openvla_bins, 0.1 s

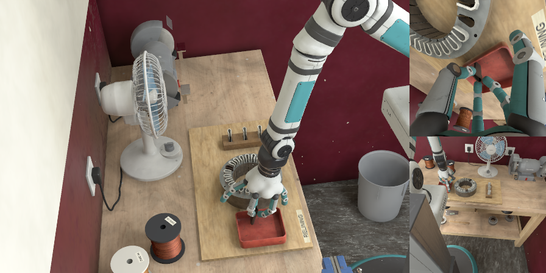R 144 201 1576, -16 75 64, 8 66 -75, 21, tips 0 -20 147, 89 -29 145, 11 15 147, -10 14 147, -89 -29 145. Camera 1288, -9 -74 -66

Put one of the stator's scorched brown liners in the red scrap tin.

128 125 124 127 133 123 53 128 125 128 136 126 124 129 131 128 125 131 128 120 126 124
